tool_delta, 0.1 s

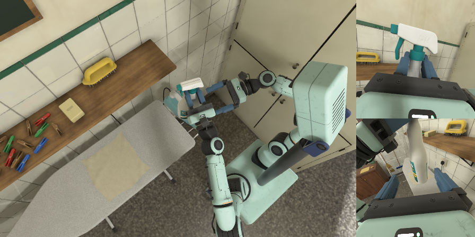R 148 936 453, -92 23 -31, -32 0 95, 94. L 49 817 443, -34 -29 89, 93 0 36, 33. Camera 2297, 0 93 37, 100 0 0

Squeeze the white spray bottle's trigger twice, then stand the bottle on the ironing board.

R501500508500501501500 L488498478494500498467
